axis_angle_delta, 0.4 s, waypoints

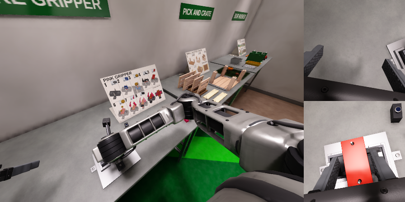R 409 28 90, 57 14 -81, 23 -97 0, 56. L 410 296 176, 55 -20 -81, -34 -94 0, 110. Base. Camera 118 -37 525, 71 -34 -61, -43 -90 0

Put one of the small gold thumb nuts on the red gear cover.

right position: 2.4 -3.9 4.9; rotation: -0.25 0.97 0.05 10.7
left position: 0.0 0.0 0.0
base: 0.0 0.0 0.0
